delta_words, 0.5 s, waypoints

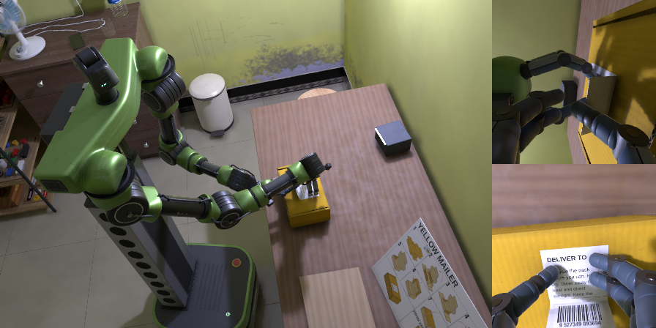R 20 1481 1067, 1 100 0, 15 0 -99, 33, tips 0 -25 146, 12 25 146, -12 24 147. L -46 1447 1053, 96 22 18, -22 98 -4, 8, tips 0 5 144, 12 -19 147, -12 -21 147. Base. Camera 2339, -12 77 63, 99 16 0

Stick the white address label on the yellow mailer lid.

R left 3 down 8 near 2 tipleft 1 open 8t500496500i500500500m500508501 L right 1 down 2 away 1t500500500i500499500m500500500 B500500500
